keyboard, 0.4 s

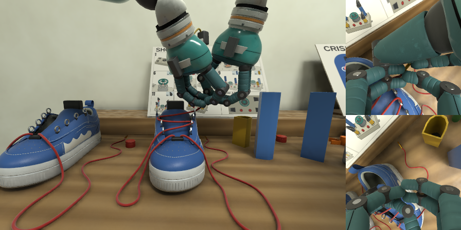R 100 30 348, -19 92 35, 79 35 -50, 0, tips 0 -6 129, 12 5 130, -12 5 130. L 76 34 338, 45 79 42, 69 -1 -72, 0, tips 0 7 129, 12 -6 131, -12 -2 130. Base. Head 0 10. Camera 158, 0 17 98, 100 0 0

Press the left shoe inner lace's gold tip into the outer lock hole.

R> z4 thumb 0 -7 1 index 0 6 0 middle 0 7 0 L> thumb 0 -2 -2 index 0 2 -1 middle 0 2 -1
